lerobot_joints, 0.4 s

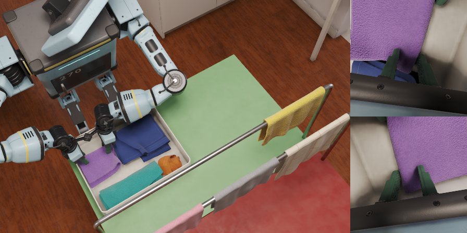R joints 111 48 -123 133 55 -55 5, 344 -164 818, 13 20 -97, 99 0 13, 34. L joints 91 11 -99 111 54 -75 13, 348 -61 815, 14 -22 -97, -99 1 -14, 34. Torso joints 442. Base. Camera 1155 -113 2372, -44 21 -87, 51 86 -4
{"right_j1.pos": 111.1, "right_j2.pos": 47.7, "right_j3.pos": -123.3, "right_j4.pos": 132.7, "right_j5.pos": 55.5, "right_j6.pos": -55.1, "right_j7.pos": 4.5, "right_grip.pos": 31, "left_j1.pos": 90.6, "left_j2.pos": 11.5, "left_j3.pos": -98.9, "left_j4.pos": 111.4, "left_j5.pos": 54.3, "left_j6.pos": -75.4, "left_j7.pos": 12.7, "left_grip.pos": 31, "t1.pos": 442.5, "forward.pos": 0.0, "left.pos": 0.0, "turn_left.pos": 0.0}

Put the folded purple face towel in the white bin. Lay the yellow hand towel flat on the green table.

{"right_j1.pos": 110.1, "right_j2.pos": 49.0, "right_j3.pos": -123.3, "right_j4.pos": 137.5, "right_j5.pos": 52.1, "right_j6.pos": -57.9, "right_j7.pos": 8.2, "right_grip.pos": 31, "left_j1.pos": 89.9, "left_j2.pos": 10.9, "left_j3.pos": -99.2, "left_j4.pos": 115.6, "left_j5.pos": 52.7, "left_j6.pos": -78.1, "left_j7.pos": 16.9, "left_grip.pos": 31, "t1.pos": 442.5, "forward.pos": 0.0, "left.pos": 0.2, "turn_left.pos": 0.0}
